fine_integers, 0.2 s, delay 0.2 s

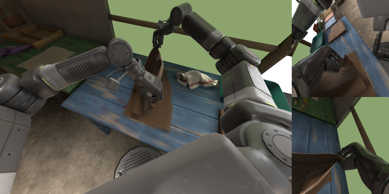R 641 -339 987, 0 0 -100, 97 24 0, 0, tips 17 49 120, 24 59 126, 4 54 123, -13 52 122, -27 54 109. L 298 -140 974, 0 0 -100, 60 80 0, 0, tips 18 -49 120, 16 -61 125, 4 -57 123, -13 -55 121, -28 -56 109. Base. Head -22 52. Camera 97 -31 1334, 51 -23 -83, -37 -93 3
64081,-33900,98678,19415,24677,-15,0,1711,4946,11964,2438,5910,12591,414,5429,12273,-1258,5173,12191,-2749,5356,10931,29790,-13977,97448,9972,29753,-57,0,1752,-4917,11956,1595,-6084,12518,410,-5670,12324,-1284,-5494,12146,-2773,-5640,10931,0,0,0,-3821,9076

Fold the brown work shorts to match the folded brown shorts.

67893,-31690,99388,18955,25037,-4,0,2065,7498,10361,1911,3440,11466,405,4909,11985,-1259,5166,12192,-2742,5352,10932,32090,-11808,99004,9987,29755,-24,0,2053,-7304,10410,1943,-3783,11516,467,-5059,12032,-1284,-5477,12138,-2771,-5637,10932,3,0,-2,-3815,9075
